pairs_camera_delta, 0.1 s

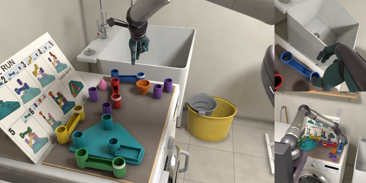R -12 -140 1119, -6 88 47, 14 -46 88, 45, tips 15 17 124, 24 77 125, 6 77 125, -10 40 66, -21 39 60. Base. Camera 1505, -2 -82 -57

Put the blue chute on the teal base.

position x=-31 y=+26 z=+20 rotation rx=+6.1 ry=+7.9 rz=-0.1 grip=-1 thumb thumb_x=+0 thumb_y=+0 thumb_z=+0 index index_x=+0 index_y=-1 index_z=+0 ring ring_x=+0 ring_y=+0 ring_z=+0 little little_x=+0 little_y=+0 little_z=+0 | base forward=+0 left=+0 turn_left=+0.0
